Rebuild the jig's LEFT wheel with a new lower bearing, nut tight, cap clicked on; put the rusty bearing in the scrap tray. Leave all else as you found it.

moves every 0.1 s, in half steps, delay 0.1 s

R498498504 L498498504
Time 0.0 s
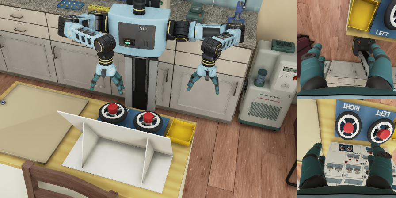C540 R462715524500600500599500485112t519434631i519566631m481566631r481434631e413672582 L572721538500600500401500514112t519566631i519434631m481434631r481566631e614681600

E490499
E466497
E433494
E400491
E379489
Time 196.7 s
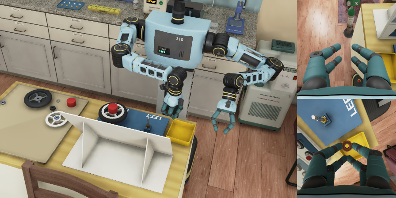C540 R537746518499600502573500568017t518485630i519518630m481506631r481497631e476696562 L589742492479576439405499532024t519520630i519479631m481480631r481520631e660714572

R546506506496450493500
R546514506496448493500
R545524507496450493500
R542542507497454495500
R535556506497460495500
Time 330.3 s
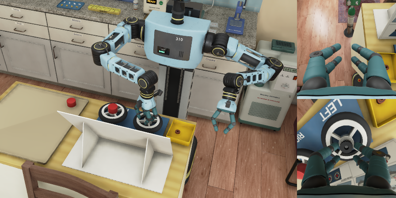C540 R506752517499600500565501424034t519475631i519525631m481525631r481475631e452700571 L589742492479576439405500532024t519520630i519479631m481480631r481520631e660714572

Rt500506500i500496500m500495500r500505500
hold
Rt500506500i500496500m500495500r500505500
Rt500501500i500496500m500495500r500505500
Ri500501500m500495500r500505500
Ri500501500m500495500r500505500
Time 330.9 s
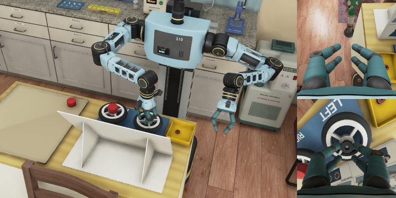C540 R506752517499600500565501424026t519480632i519522631m481520631r481480631e452700571 L589742492479576439405500532024t519520630i519479631m481480631r481520631e660714572

Rm500495500r500505500
Rm500495500r500505500
Rm500495500r500505500
Rm500495500r500505500
Rm500495500r500505500
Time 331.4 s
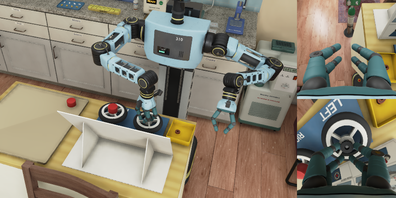C540 R506752517499600500565501424027t519479632i519523631m481513631r481488631e452700571 L589742492479576439405500532024t519520630i519479631m481480631r481520631e660714572

Rm500495500r500505500
Rm500495500r500505500
Rt500507497i500491497m500492496r500508496
Rt500520491i500472488m500475484r500525484
Rt500530483i500458474m500463468r500538468
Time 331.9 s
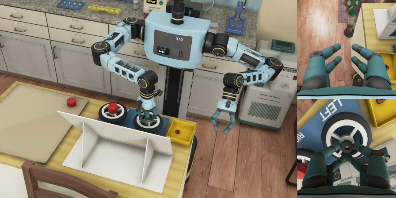C540 R506752517499600500565501424026t519480631i519522631m481507631r481493631e452700571 L589742492479576439405500532024t519520630i519479631m481480631r481520631e660714572

R499498503500504500500t500532482i500455469m500460464r500540463
R497498507499524498500t500530483r500539464
R495498510499552498500t500524488i500460476m500466473r500534472
R492498514500588500500t500518492i500467483m500473480r500528480
R491498520500616500500t500513496i500476490m500480488r500520488
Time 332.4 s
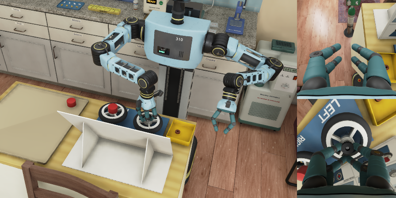C540 R506752518500600500556500417020t519484629i519520630m481505630r481495630e451700571 L589742492479576439405500532024t519520630i519479631m481480631r481520631e660714572

R495498522500634500500t500514495i500474489m500479487r500522486
R499498524500644500500t500518493i500470486m500474483r500526483
R503498524500648500500t500522490i500466482m500470479r500530478
R506498525500648500500t500525488i500462478m500467474r500533474
R511498521500648500500t500528485i500459473m500464469r500536469e499518503
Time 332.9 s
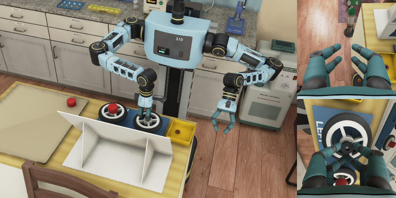C540 R506752521500600500473500404021t519483630i519520630m481505630r481495630e449701572 L589742492479576439405500532024t519520630i519479631m481480631r481520631e660714572

R514498519500648500500t500530483i500456469m500461465r500539464e504518500
R519498514500648500500e510516496
R520498513500648500500
R521498508498648501500
R521498503498648501500
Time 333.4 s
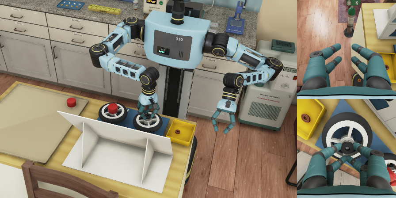C540 R509752524500600500404500472020t518484630i519520630m481505629r481495630e450704572 L589742492479576439405500532024t519520630i519479631m481480631r481520631e660714572

R521498499498648501500
R520498494499648498500
R517498489499648498500
R515498486499648498500
R511498484498648501500
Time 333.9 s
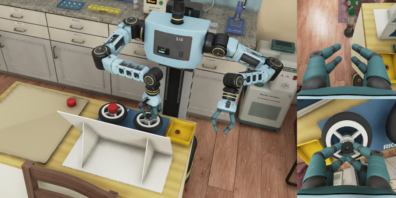C540 R513752523500600500426500567020t519484629i519520630m481505629r481495630e453705570 L589742492479576439405500532024t519520630i519479631m481480631r481520631e660714572

R508498483498648501500
R503498482498648501500
R498498482500644500500
R495498484500628500500
R494498487500608500500
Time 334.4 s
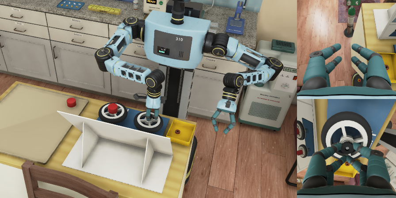C540 R514752519499600500517500599020t519484629i519520630m481505629r481495630e457707569 L589742492479576439405500532024t519520630i519479631m481480631r481520631e660714572

R494498490498586501500
R493498493498572501500
R494498494500564500500
R492498495499560498500
R492498495499560498500t500528484i500455468
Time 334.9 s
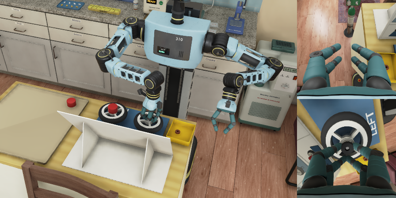C540 R513752517499600500571500570020t519484629i519520630m481505629r481495630e458707569 L589742492479576439405500532024t519520630i519479631m481480631r481520631e660714572

R491498496500558500500
R492498498500558500500
R492498498500558500500
R492498498500560500500
R490498499500560500500
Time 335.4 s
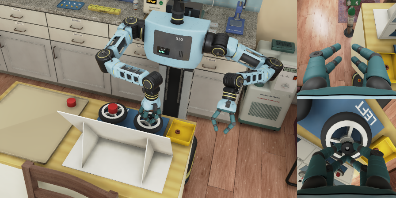C540 R511752516500600500593500537020t519484629i519520630m481505629r481495630e457708569 L589742492479576439405500532024t519520630i519479631m481480631r481520631e660714572

R490498499500560500500
R489498502500558500500
R489498502500558500500
R489498502500558500500
R490498504498560501500t500524489i500460475m500466473r500534473
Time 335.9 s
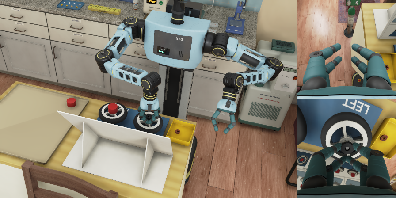C540 R510752516500600500600500497020t519484629i519520630m481505629r481495630e457709569 L589742492479576439405500532024t519520630i519479631m481480631r481520631e660714572

R490498504498556501500t500518493i500467483m500473481r500528481
R493498504500542500500t500512496i500475489m500480488r500520488
Rt500512496i500477490m500481489
hold
hold
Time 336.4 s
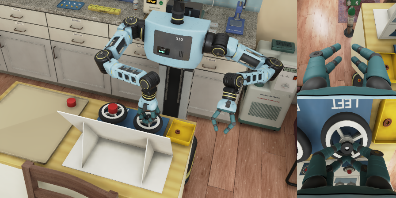C540 R508752516499600500593501464021t518483630i519520630m481505630r481495630e456710570 L589742492479576439405500532024t519520630i519479631m481480631r481520631e660714572

hold
Rt500515494i500474488m500478486r500522486
Rt500508497i500486495m500488494r500512494
Rt500499500i500501500m500501500r500500501
R501498502499486498500t500498500i500502500m500502500r500498500
R504498502499462498500t500496500i500504500m500504500r500496500
R510498501500428500500t500492500i500509500m500514500r500486500
R515500502500394500500t500490500m500516500r500483500
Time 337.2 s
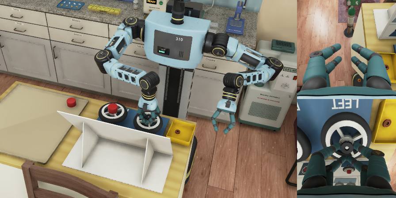C540 R509752516500600500595500469027t518480631i519522630m481508630r481493631e456710570 L589742492479576439405500532024t519520630i519479631m481480631r481520631e660714572

R519500504500368500500i500504500
R520500509500356500500t500500501i500497500m500508500
R517498513500350500500t500504500r500496500
R517498515500348500500t500504500e503496498
R514498519499348498500i500499501m500501501
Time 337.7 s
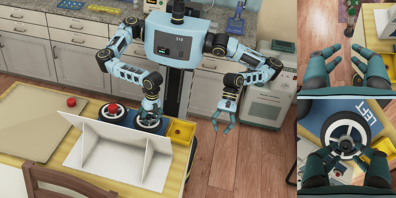C540 R512752516499600500586500550038t518473631i519526630m481524630r481476631e457708569 L589742492479576439405500532024t519520630i519479631m481480631r481520631e660714572

R509498522500348500500
R506498525500348500500
R500498526500348500500
R495500527502348499500
R492500524502348499500
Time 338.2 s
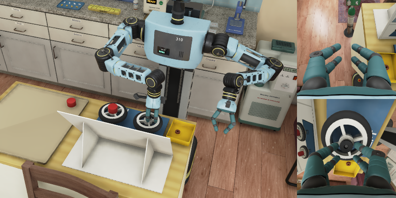C540 R514752520499600500500500600035t518474631i519526631m481525631r481475631e456706569 L589742492479576439405500532024t519520630i519479631m481480631r481520631e660714572

R488500522500348500500
R484498520500348500500
R480498517500348500500
R477498512500348500500
R476500508500348500500
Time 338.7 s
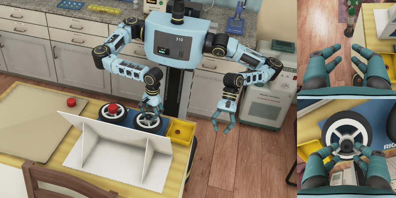C540 R512752524500600500414500550035t518474631i519526631m481525631r481475631e452704571 L589742492479576439405500532024t519520630i519479631m481480631r481520631e660714572

R475498502500348500500
R477498498500348500500
R477498493500348500500
R480500491501358502500
R484500489501378502500
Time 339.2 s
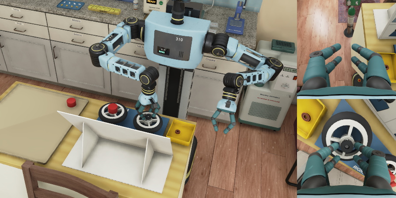C540 R508752524500600500413500451035t518474631i519525631m481525631r481475631e449703573 L589742492479576439405500532024t519520630i519479631m481480631r481520631e660714572

R490500492500410500500
R495498496
R497498499500476500500
hold
hold
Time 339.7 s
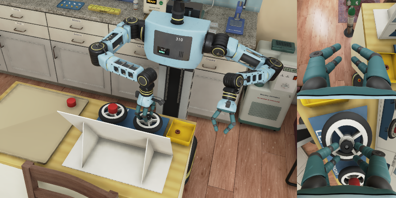C540 R506752522500600500455500411035t518474631i519525631m481525631r481475631e448702573 L589742492479576439405500532024t519520630i519479631m481480631r481520631e660714572

hold
Rt500505501i500494500m500494500r500504501
Rt500505501
Rt500505500i500494500m500494500r500505500
Rt500506500i500494500m500494500r500506500
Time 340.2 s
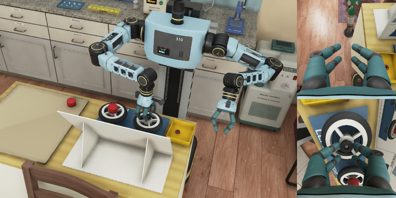C540 R506752522499600500456500410027t518478632i519522632m481521631r481478631e448701573 L589742492479576439405500532024t519520630i519479631m481480631r481520631e660714572

Rt500502500i500499500m500494500r500506500
Rt500501499i500499499m500494500r500506500
Rm500494500r500506500
Rm500494500r500506500
Rm500494500r500506500
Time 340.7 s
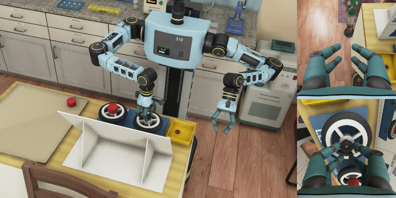C540 R506752522499600500456500410026t518479631i519522632m481512631r481486631e448701573 L589742492479576439405500532024t519520630i519479631m481480631r481520631e660714572

Rm500494500r500506500
Ri500499500m500494500r500506500
Rm500498500
Rt500513495i500480492m500482490r500518490
Rt500522490i500465482m500470478r500530478
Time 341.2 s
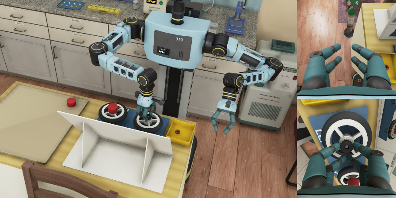C540 R506752522499600500456500410026t518480631i519522631m481507632r481493632e448701573 L589742492479576439405500532024t519520630i519479631m481480631r481520631e660714572

R499498503499502498500t500519492i500470486m500473482r500526482
R500498504499518498500t500519492i500469485m500473481r500526482
R503498508500536500500
R504498510500550500500t500514495i500476490m500479487r500520488
R505498511500556500500
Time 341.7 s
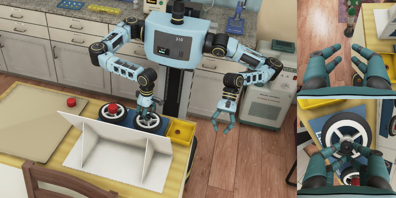C540 R506753522499600500446500416022t518482630i519519631m481505630r481495630e448702573 L589742492479576439405500532024t519520630i519479631m481480631r481520631e660714572

R505498511500560500500
R506498510500560500500
R505498508500560500500
R507498507499560498500
R507498507499560498500t500516494i500474488m500478486r500522486
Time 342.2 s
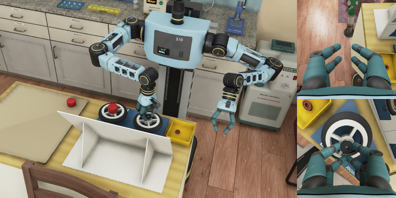C540 R507752524499600500417500444022t518481630i519520631m481505630r481494630e449702572 L589742492479576439405500532024t519520630i519479631m481480631r481520631e660714572

R507498507499560498500i500473488m500477485r500523486
R509498506500560500500t500517493i500472487m500476484r500524485
R509498506500560500500t500518493m500475484r500525484
R508498505500560500500i500470486m500474483
R508498505500560500500t500520492i500468484m500472481r500528481
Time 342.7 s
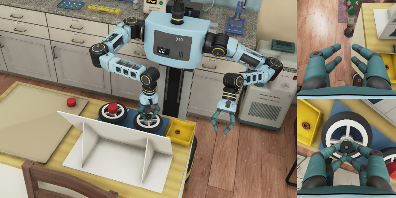C540 R509753524500600500402500482022t518482630i519520631m481504630r481494630e449703572 L589742492479576439405500532024t519520630i519479631m481480631r481520631e660714572

R508498502500560500500t500521491i500467483m500471480r500529480
R508498502500560500500m500471479
R508498502498560501500t500515494i500474488m500478486r500522486
R508498502497560499500t501514495i500476490m500479488r500521488
R509498499497560499500
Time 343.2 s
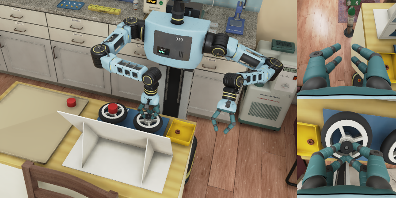C540 R511753524499600500403499523022t518482630i519519631m481504630r481494630e451704571 L589742492479576439405500532024t519520630i519479631m481480631r481520631e660714572

R509498499499560498500
R508498497500558500500
R508498497500558500500
R508498497500560500500
R507498496500560500500
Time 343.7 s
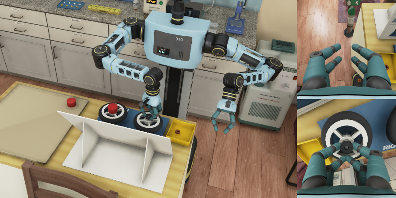C540 R513753523500600500420499560022t519482630i519520631m481505630r481494630e452704571 L589742492479576439405500532024t519520630i519479631m481480631r481520631e660714572

R505498497500560500500
R504498495498560501500
R504498495498560501500
R503498493497560499500
R503498493499560498500
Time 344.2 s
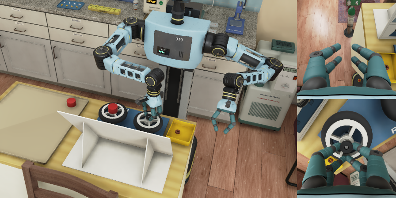C540 R514753522499600500451499587022t519481630i519520631m481505630r481494630e454705570 L589742492479576439405500532024t519520630i519479631m481480631r481520631e660714572

R501498494499560498500e510508496
R501498494500560500500
R501498494500560500500t500518493i500471486m500475483r500525484
R500498493500560500500t500521491i500466482m500471479r500529480
R500498493498558501500t500524489i500463478m500467474r500533475
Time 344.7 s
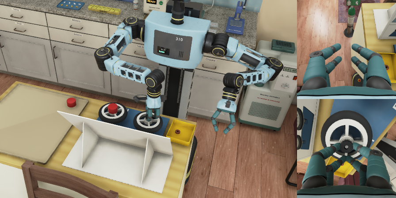C540 R514753520500600501490499600022t518482630i519519631m481504630r481494630e456706569 L589742492479576439405500532024t519520630i519479631m481480631r481520631e660714572

R500498496498548501500t500527486i500459473m500464470r500536470
R499498498498536501500t501529484i500456469m500462465r500539466
R499496498500528500500t501530483i500455467m500460463r500540464
R499498503500496500500
hold
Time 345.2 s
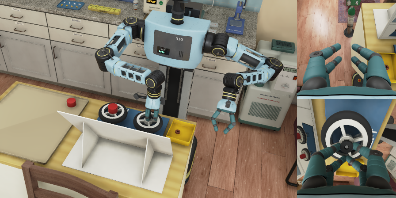C540 R514753519499600500518500598021t518482630i519519631m481504630r481495630e457706569 L589742492479576439405500532024t519520630i519479631m481480631r481520631e660714572

hold
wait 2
Rt501522490i500465480m500469477r500531477
R499498503t500507498i500489496m500490495r500510495
Rt500499500i500501500m500501500r500499500
Rt500497500i500503500m500503500r500497500
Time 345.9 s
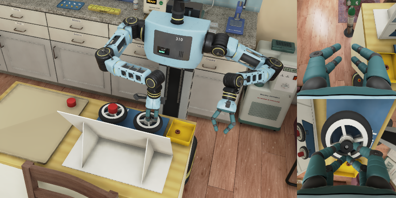C540 R514753519499600500511500599022t518482630i519520631m481505630r481494630e457706569 L589742492479576439405500532024t519520630i519479631m481480631r481520631e660714572

Rt500495500i500505500m500506500r500494500
Rt501488500i500511500m500519500r500482500
Rt501489501i500509500m500519501r500482501
Rt501496501i500502500
Rt500502501r500493500
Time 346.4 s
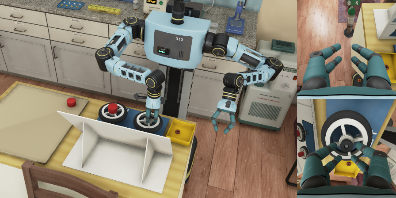C540 R514753519499600500511500599044t518470631i519530631m481522631r481478631e457706569 L589742492479576439405500532024t519520630i519479631m481480631r481520631e660714572

Rt500504500
R499492503
R499484503
R499470503m500501500
R498458504
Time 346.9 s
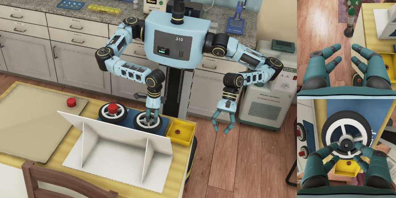C540 R514751519499600500512500599038t519473631i519528631m481526631r481473631e457706569 L589742492479576439405500532024t519520630i519479631m481480631r481520631e660714572

R498458504
R499466503
R499480503
hold
hold
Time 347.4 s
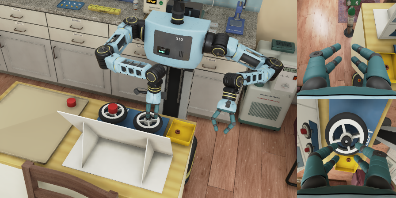C540 R514745519499600500512500599038t519473631i519527631m481527631r481473631e457703568 L589742492479576439405500532024t519520630i519479631m481480631r481520631e660714572

hold
hold
R488498507t500496500i500504500m500505500r500495500
R477496512
R452494521t500496500m500504500r500496500
R428494531
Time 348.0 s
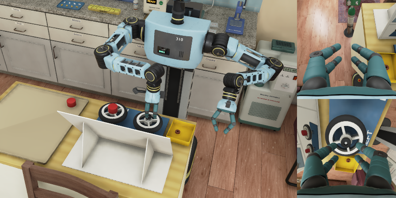C540 R512745520499600500512500599044t519470631i519530631m481530631r481470631e456703569 L589742492479576439405500532024t519520630i519479631m481480631r481520631e660714572

R402494543e418492550
R384494552e402486569
R374494556e403484578
R368496557
R366498558502502499500
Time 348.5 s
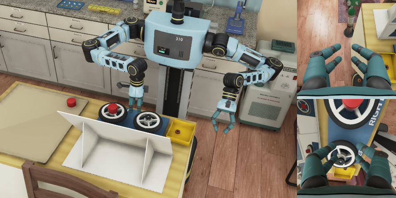C540 R492743528500600499512501599046t519469631i519531631m481531631r481469631e440701579 L589742492479576439405500532024t519520630i519479631m481480631r481520631e660714572

R366500558
R366500558
R366500558
R366500558501502502500
R368500560
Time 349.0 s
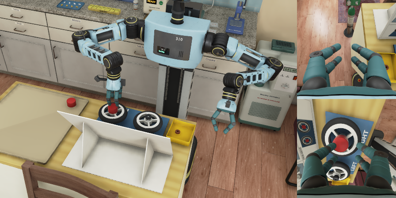C540 R466743539501600500513500599046t519469631i519531631m481531631r481469631e424701600 L589742492479576439405500532024t519520630i519479631m481480631r481520631e660714572

R368500560
R368498560
R366500558
R366502558
R368508557
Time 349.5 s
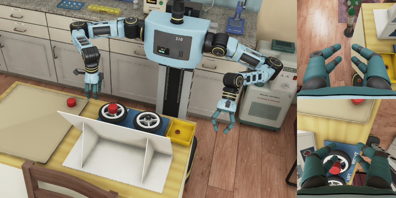C540 R440744550501600500513500599046t519469631i519531631m481531631r481469631e417699621 L589742492479576439405500532024t519520630i519479631m481480631r481520631e660714572

R371516558501502502500
R376532555
R386548551
R408566542
R434576530
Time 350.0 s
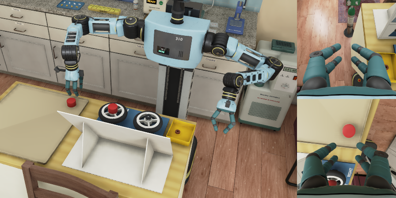C540 R415749561501600500514500599046t519469631i519531631m481531631r481469631e416697636 L589742492479576439405500532024t519520630i519479631m481480631r481520631e660713572

R462568519
R481552512
R494530506
hold
hold
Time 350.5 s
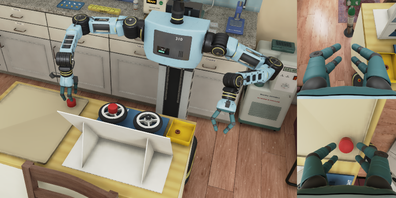C540 R408761564500600500514500599046t519469631i519531631m481531631r481469631e417698639 L589742492479576439405500532024t519520630i519479631m481480631r481520631e660713572

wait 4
R503498501
hold
hold
R503508501
R503520501
R503536501
R503548501499502498500
